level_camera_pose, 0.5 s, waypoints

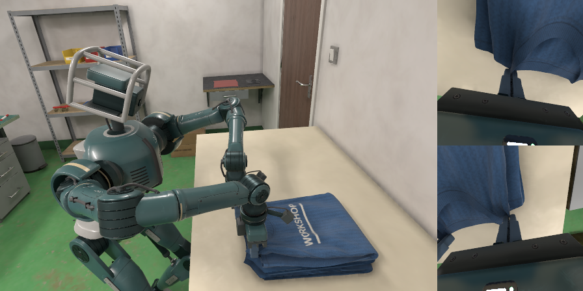R 65 594 532, 0 100 0, 5 0 -100, 2. L 32 607 702, 2 100 2, 4 2 -100, 2. Base. Camera 1467, -2 44 90, 100 6 0
R516648383500600500505500400002 L508652425502600502504502400002 B500500500

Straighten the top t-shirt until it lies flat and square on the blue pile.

R516648382500600500505500400000 L507652426502600502504502400000
